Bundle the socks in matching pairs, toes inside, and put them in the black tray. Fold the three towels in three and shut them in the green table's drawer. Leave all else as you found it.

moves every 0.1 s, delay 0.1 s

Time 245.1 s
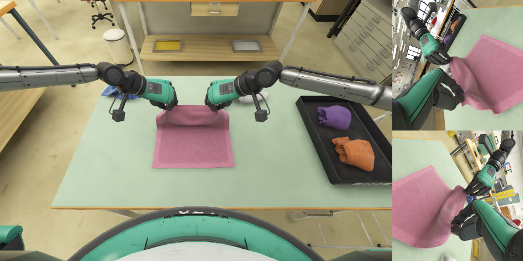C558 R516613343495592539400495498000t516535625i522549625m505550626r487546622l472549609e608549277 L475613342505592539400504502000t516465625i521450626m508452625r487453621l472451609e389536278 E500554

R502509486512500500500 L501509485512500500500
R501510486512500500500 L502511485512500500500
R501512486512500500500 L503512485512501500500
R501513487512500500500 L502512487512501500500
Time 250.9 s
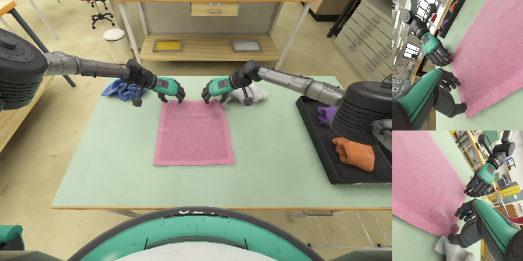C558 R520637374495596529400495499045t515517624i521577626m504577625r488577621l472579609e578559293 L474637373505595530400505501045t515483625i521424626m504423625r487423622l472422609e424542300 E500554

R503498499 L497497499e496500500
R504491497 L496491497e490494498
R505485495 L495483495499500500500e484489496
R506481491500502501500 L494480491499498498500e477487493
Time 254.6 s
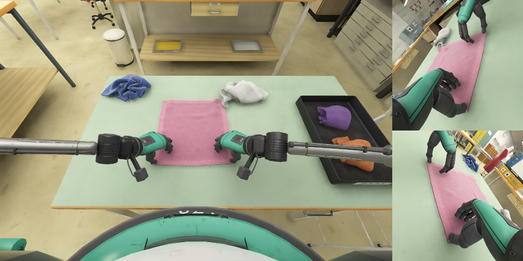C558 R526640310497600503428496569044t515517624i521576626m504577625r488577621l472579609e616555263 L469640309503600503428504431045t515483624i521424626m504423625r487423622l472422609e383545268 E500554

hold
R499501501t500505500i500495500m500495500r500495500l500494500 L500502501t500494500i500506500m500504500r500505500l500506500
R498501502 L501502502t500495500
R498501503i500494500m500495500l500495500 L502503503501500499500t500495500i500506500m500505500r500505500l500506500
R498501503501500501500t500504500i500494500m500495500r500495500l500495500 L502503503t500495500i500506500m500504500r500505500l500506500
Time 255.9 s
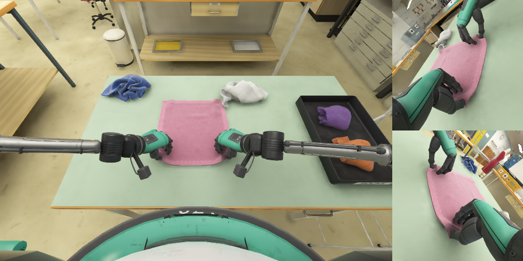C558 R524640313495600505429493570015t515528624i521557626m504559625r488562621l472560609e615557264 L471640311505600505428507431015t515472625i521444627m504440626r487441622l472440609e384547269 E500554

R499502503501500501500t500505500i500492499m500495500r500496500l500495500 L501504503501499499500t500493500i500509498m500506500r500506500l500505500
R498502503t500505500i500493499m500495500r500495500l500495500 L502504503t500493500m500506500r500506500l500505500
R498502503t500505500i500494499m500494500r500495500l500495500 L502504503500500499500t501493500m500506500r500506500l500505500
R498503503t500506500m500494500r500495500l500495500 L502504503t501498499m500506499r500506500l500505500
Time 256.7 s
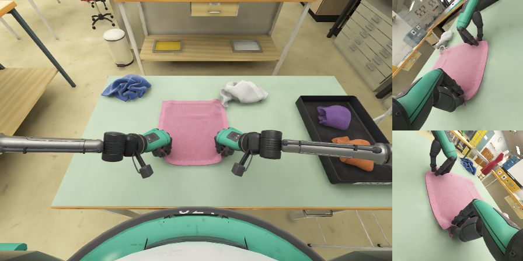C558 R522640314494600506428491569003t515532625i521550625m503551626r488550622l472549609e614557265 L473640313506600506428509431001t514467625i522451625m504450625r487452622l472451609e384548270 E500554

Rt506543478i497476488m501487493r500498500 Lt506458478m501510494
hold
hold
hold
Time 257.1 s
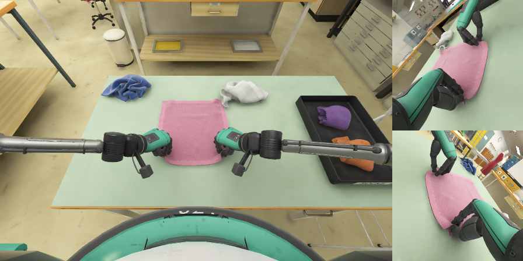C558 R522640314494600506429491569001t516534625i522549625m509551626r487548622l472549609e614557265 L473640313507600506428509431000t515464624i521449626m504450625r487453622l472451609e384548270 E500554

R500499497499500499500 L499499498499500501500t506459478
R501495494498500498500 L499495495498500502500
R501493489497500498500 L500493490498500502500
R500492485497500498500 L500493485498500502500i497525487m501511494
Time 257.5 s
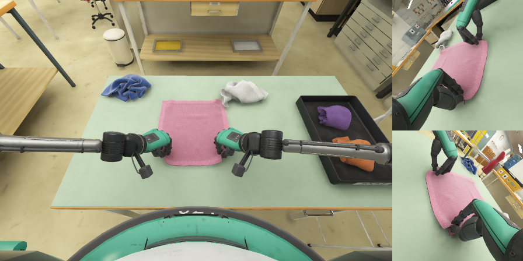C558 R523638311496600504428494570001t516534625i522549625m509551626r487548622l472549609e615556264 L472638310504600504428506430000t515463624i522449626m504450625r487453622l472451609e384546269 E500554

R500494480498500498500 L500495480498500502500
R500497477499500498500 L500497478498500502500
R500499475499500498500 L501499477
R500499476 L501499477499500501500
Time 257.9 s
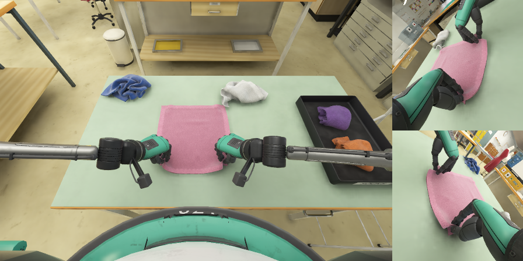C558 R523637302499600502428498570001t516534625i522549625m509551626r487548622l472549609e616556261 L472637302502600502428503430000t514463624i521448626m503450625r487453622l472451609e382546266 E500554

R500500478499500499500 L500500478498500501500e497500495
R499500480e502499496 L500500481
R500500483499500499500 L501500484499500501500
R500499487 L500500487
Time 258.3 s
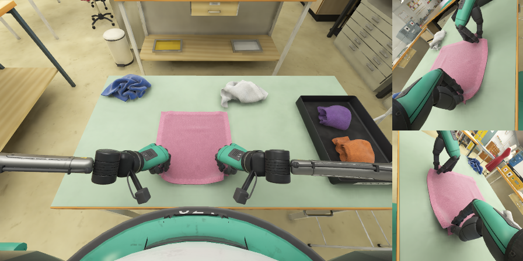C558 R523637294500600501429499570001t516534625i522549625m509551626r487548622l472549609e618556259 L472637294501600500428501430000t514463624i521448626m503450625r487453622l472451609e381547264 E500554

R500501491 L500500493
R500500497499500500500
hold
L500500500
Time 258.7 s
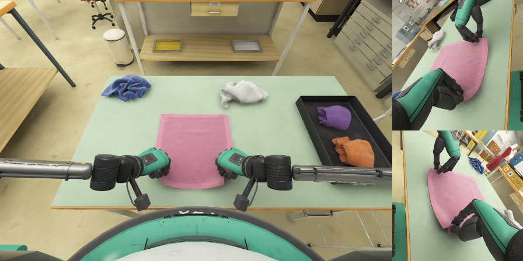C558 R523637292500600500429500570001t516534625i522549625m509551626r487548622l472549609e618556258 L472637292500600500428500430000t514463624i521448626m503450625r487453622l472451609e380547263 E500554

hold
L500499500
R500496502498500500500 L500495502498500500500
R500491504495500500500 L500491505495500500500
R500487507492499500500 L500488508492500500500
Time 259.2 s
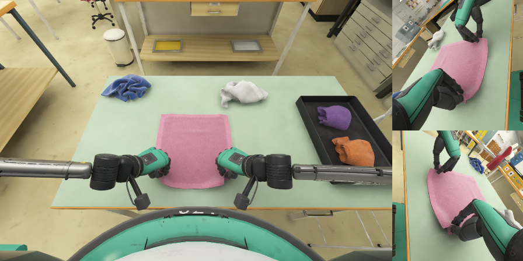C558 R523636292500600498429501570001t516534625i522549625m509551626r487548622l472549609e618555259 L472636292500600498428499430000t514463624i521448626m503450625r487453622l472451609e380545264 E500554

R500487510490499500500 L500487510490500500500e502489507
R500488513488500500500 L500488513488500500500e504488510
R500491515486500500500 L500490515487500500500e507486515
R499492517486500500500 L500491518486500500500e509487517
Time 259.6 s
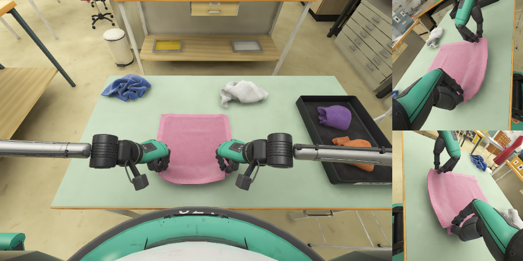C558 R523631295500599485428510569001t516534625i522549625m509551626r487548622l472549609e617552262 L472631295500599485428490431000t514463624i521449626m503451625r487453622l472451609e381541267 E500554

R500495518486500500500 L500495519486500500500e510494516
R500496519486500500500 L501496519486500500500
R500499518486500500500 L500498518486500500500
R500501518486500500500 L500500518486500500500
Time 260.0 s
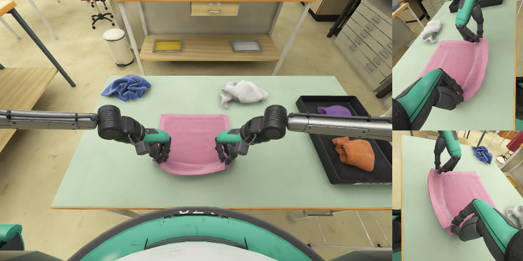C558 R523629303500593464428525565001t516534625i522549625m509551626r487548622l472549609e612549272 L472629303500593464428475435000t514463624i521449626m503451624r487453622l472451609e387537275 E500554

R500503518486500500500 L500503518486500500500
R500505518486500500500 L501506518486499499500
R500507517487501500500 L500508517487499499500
R500509515488500499500 L500509516488500500500
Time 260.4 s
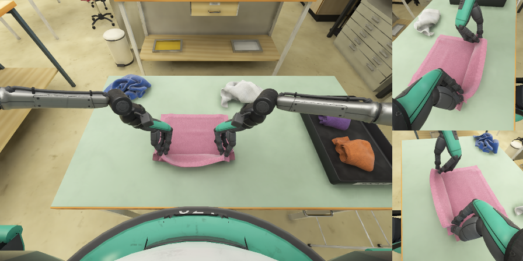C558 R523630310500584446428538558000t516534625i522549625m509551626r487548622l472549609e606552279 L472630310500584446428463441000t514463624i521449626m503451624r487453622l472451609e393541282 E500554

R500511513489500500500 L500510514489500500500
R500511511491500500500 L500510511491500500500
R500510508494500500500 L500510508494500500500
R500505504497500500500 L500506504497500500500
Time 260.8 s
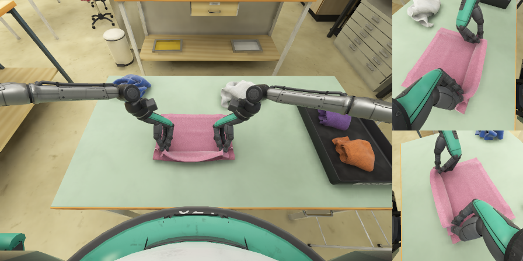C558 R523634315500575434428546552000t516534625i522549625m509551626r487547622l472549609e599556283 L472634315500575434428454448000t514463624i521448626m503451624r487453622l472451609e400546286 E500554

R500502501
hold
hold
hold
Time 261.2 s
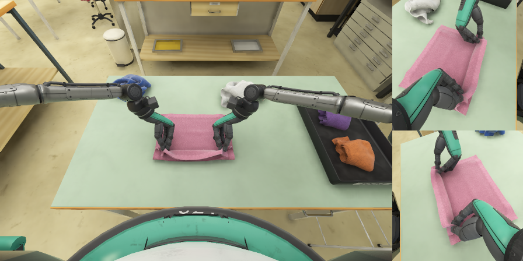C558 R523635315500574433428547551000t516534625i522548625m509551626r487547622l472549609e598556283 L472635315500574433428453449000t514463624i521448626m503451624r487453622l472451609e400546287 E500554

hold
hold
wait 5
R500499501495500500500t504540479i497479489m496488493r500500499 L500499501495500500500t506462479i497524488m502508495l500499500
R500498502491500500500t502527489i498492496m496494496r500506500l499505501 L500498502491500500500t504476489i499513494m501501498r500494500l499494501
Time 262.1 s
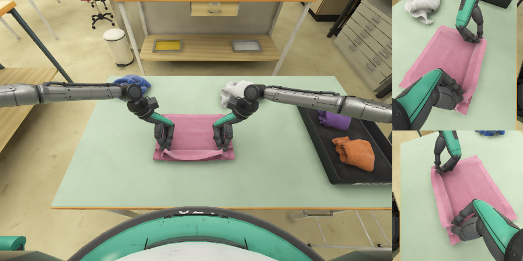C558 R523635315500574432428547551000t516534625i522549625m508551626r487547622l472549609e598556284 L472635315500574432428453449000t514463624i521448626m503451624r487453622l472451609e401547287 E500554

R499498503489500500500t500506497i499506499m498506498r500509500l499511501 L500499503489500500500t502496498i499497499m500491501r500490500l499490501
R500499504489500500500t500496500i500513500m501512500r500512500l501512500e485502510 L500499504489500500500t500506500i499490499m500487501r500488500l501489500e514505508
R500499504492500500500t500494500i501513500m501512500l501511499 L500499504492500500500t500508500i499488499m500487501r501492499l501489500
R501499506496500500500t500492501i501511500m500509501r500508500 L499498506496500500500t500510501i499489499r500493500l501493499
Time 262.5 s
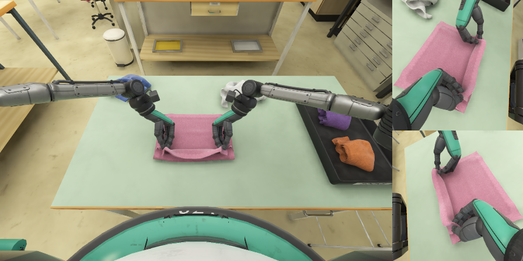C558 R523634316500562422428554544010t515535624i521559625m504560625r487558621l472560610e592558287 L472634316500562422428446456008t515464624i521442625m504441625r487442622l472440610e406549290 E500554

R502498510t500497500i500503500m500503500l500504500 L498498509t500504500i499496500m500497500r500495500l500496500
R502498515i500499500m500499500l500502500 L498498515t500501500m500501500
R503497523502500499500 L497497523502500500500t500499500i500502501l500499500
R503496528505500499500 L496496529505500500500m500501500
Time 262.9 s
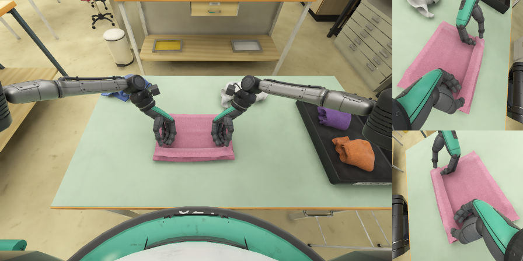C558 R524634321499561421428555543019t515530624i521564625m504564625r487564621l472565609e588558290 L471633321500561421428445457020t515471624i520436625m504436625r488436622l472435610e409550292 E500554

R503493531509500500500 L496493531509500500500
R503491531512500500500 L497491531512500500500e504490504
R503489527514500500500 L497489527514500501500
R503488522514500500500 L497488522514500501500
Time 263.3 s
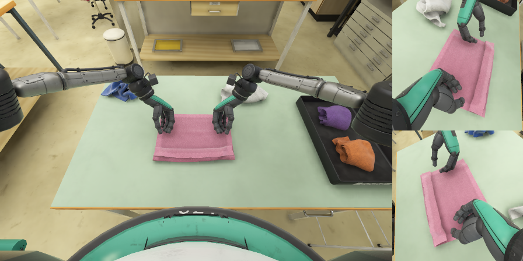C558 R525631334500571429428549550019t515530624i521563625m504563625r487564622l472566609e586556291 L470631334501571430428451450018t515470624i521437626m504437625r488436622l472434609e412548294 E500554

R502490515512500500500 L498490515512500500500
R502492510509500500500 L499492510509500500500
R500496504505500500500 L499495505505500500500
R500498501
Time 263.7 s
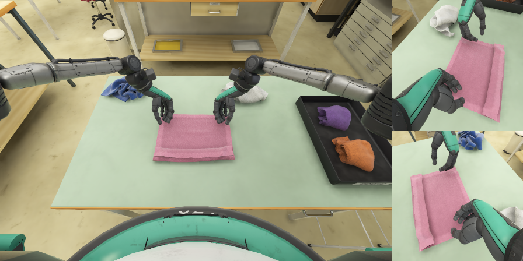C558 R526628341500581441428541556019t515530624i521563625m504563625r487564622l472566609e589553291 L469628341500581441428459444018t515470624i521437626m504437625r488436622l472434609e409545293 E500554

R500500500
L500500499
R500500499501500500500t500497500i500503500m500503500r500503500l500504500 L500500499501500500500t500503500i500497500m500497500r500497500l500497500
R499499499503501500500t500491500i500509500m500509500r500509500l500509500 L501500499503499500500t500509500i500491500m500491500r500491500l500491500
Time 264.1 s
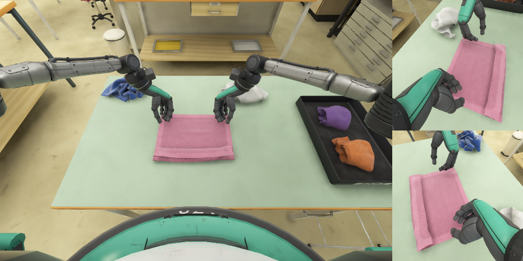C558 R526628341500581442428540557020t515529624i521564625m504564625r487564622l472567609e590553290 L469628341500582442428460443019t515470624i521436626m504436625r488435622l472434609e408545293 E500554

R498499498506502500500t500486500i500514500m500514500r500511500l500513500e510493496 L502499498506498500500t500514500i500486500m500486500r500486500l500487500
R497499495509503499500t500484500i500516500m500516500r500512500l501512500 L502498496509497501500t500516500i500484500m500484500r500485500l500485500
R497498493512503499500t500489500r500511500 L503498494511496501500
R496498491513504499500i500505500l500506500 L504498491513496501500l500494500
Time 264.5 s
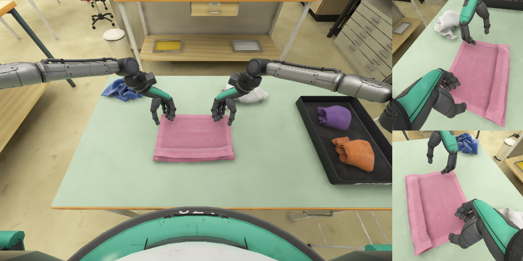C558 R525628340499588452431534564053t515513624i521581625m504581625r487579622l473581609e595550288 L470628340501588452431466436053t515487624i521419626m504419625r487419622l472417609e403542290 E500554

R496498489514505500500 L504498489515496501500r500498500
R495498487515505500500 L504498487515495501500e485482490
R495499485515504499500 L505499485515495501500e487483491
R495499484515504499500 L505499483515496501500e485492488
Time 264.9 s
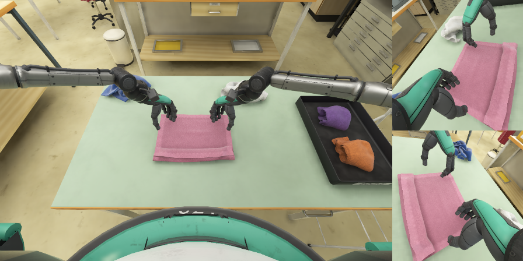C558 R522627335497596472436520574057t515511624i521582626m504583625r487582622l472585609e603548283 L472627336503596472436481426057t515489624i521417626m504417625r487417622l472415610e397535286 E500554

R495500483515505500500 L505500481514496500500e484505485
R495498483515505500500 L505499482515496500500
R495499481515505499500 L505500481515495501500
R496500480515505500500 L504501480515495500500
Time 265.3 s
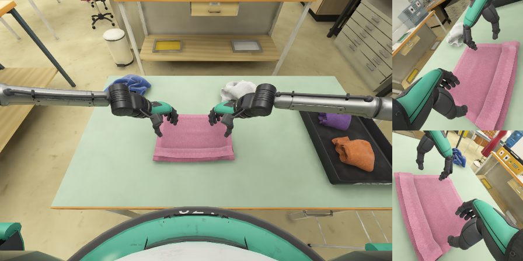C558 R521627329497600493441504581057t515511624i521582626m504583625r487582622l472585609e608549276 L474627329503600493441497419057t515489624i521417626m504417625r487417622l472415610e390539279 E500554

R496500480515506501500 L504500480514494499500
R497501476513507503500 L503501475513493497500
R497501471512508505500 L503501470513492495500
R497501469512509506500 L503501468512491494500
